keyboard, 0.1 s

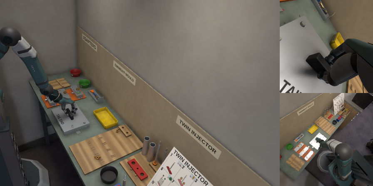R -353 1013 1149, 16 96 -23, 83 0 56, 11, tips 14 34 124, 20 60 125, 3 61 124. Base. Camera 1069, 7 57 82, 99 -12 0

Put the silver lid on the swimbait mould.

> x11
